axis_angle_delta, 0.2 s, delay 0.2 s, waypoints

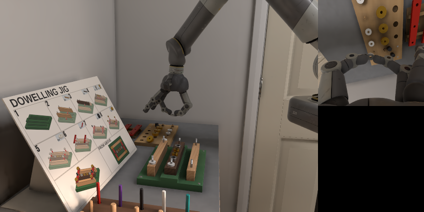R 464 -390 951, 5 -4 -100, 77 -64 6, 11, tips 0 -20 158, 30 114 166, 0 15 160, -30 113 166. Base. Camera 743 673 1243, -20 -95 -23, -98 20 2

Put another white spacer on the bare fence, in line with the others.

position: 0.8 9.0 1.0; rotation: 0.43 0.10 0.89 1.5; gripper: 0.8; thumb: 0.0 0.2 -0.1; index: 0.0 0.0 0.0; middle: 0.0 -0.2 -0.1; ring: 0.0 0.0 0.0
base: 0.0 0.0 0.0
